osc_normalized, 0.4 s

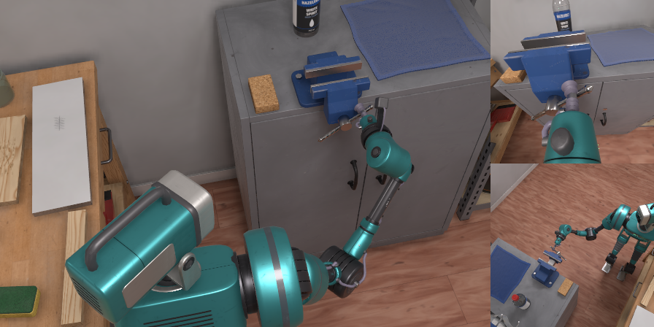R 502 -478 987, 99 1 -17, 3 -99 12, 40. Camera -401 -102 2069, 59 -6 -80, -18 -98 -6

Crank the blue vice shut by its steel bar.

[0.009, 0.089, -0.491, 0.000, 0.000, 0.000, -1.00]
